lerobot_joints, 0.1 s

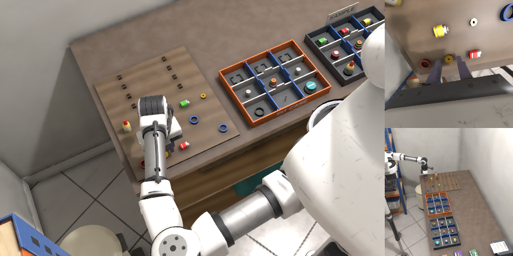R joints -87 87 99 121 -83 -84 -20, 609 180 40, 0 0 -100, -25 -97 0, 36. Torso joints 648. Base. Camera 122 418 1085, 41 -29 -87, -65 -76 -5
{"j1.pos": -86.5, "j2.pos": 87.2, "j3.pos": 98.8, "j4.pos": 121.0, "j5.pos": -83.1, "j6.pos": -83.9, "j7.pos": -20.5, "grip.pos": 33, "t1.pos": 647.9, "forward.pos": 0.0, "left.pos": 0.0, "turn_left.pos": 0.0}

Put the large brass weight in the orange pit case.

{"j1.pos": -86.7, "j2.pos": 86.9, "j3.pos": 99.3, "j4.pos": 121.0, "j5.pos": -82.6, "j6.pos": -83.6, "j7.pos": -20.5, "grip.pos": 33, "t1.pos": 647.9, "forward.pos": -0.2, "left.pos": 0.0, "turn_left.pos": 0.0}
